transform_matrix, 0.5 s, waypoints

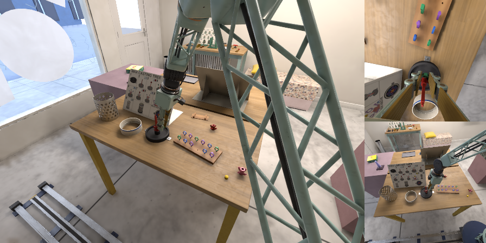R 793 338 89, 10 23 -97, -90 43 1, 26. Base. Camera 67 212 651, 80 1 -59, 2 -100 0
matrix: -0.422 -0.901 0.099 0.793 -0.870 0.433 0.233 0.338 -0.253 0.012 -0.967 0.089; gripper: 0.026
base: 0.000 0.000 0.000

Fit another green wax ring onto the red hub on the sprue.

matrix: -0.385 -0.917 0.100 0.787 -0.891 0.398 0.216 0.326 -0.238 -0.006 -0.971 0.109; gripper: 0.027
